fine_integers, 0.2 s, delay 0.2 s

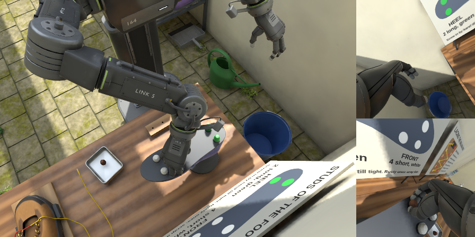R 591 -162 194, -1 2 -100, 58 -81 -2, 15, tips 13 25 103, 20 52 105, 5 53 104, -8 34 54, -18 33 49. L 450 206 286, 0 0 -100, -95 -32 0, 53, tips 13 -7 104, 20 -72 106, 5 -72 105, -8 -34 55, -18 -33 50. Base. Camera 762 -245 864, -39 20 -90, 52 86 -4
59097,-16225,19353,-29703,-9561,117,1457,1271,2532,10339,1985,5215,10452,497,5284,10403,-845,3409,5364,-1766,3307,4869,44984,20636,28581,25537,-18289,67,5276,1286,-670,10431,2017,-7207,10565,545,-7205,10524,-842,-3388,5536,-1833,-3273,4972,0,0,0

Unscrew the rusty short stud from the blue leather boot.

59127,-16233,19645,-27793,-14623,35,0,1573,5184,9292,1803,3855,9959,434,3838,9796,-842,3417,5017,-1700,3429,4530,44951,20689,28580,25526,-18289,75,5267,1286,-653,10430,2016,-7222,10565,542,-7177,10514,-847,-3459,5516,-1784,-3233,4947,6,10,0
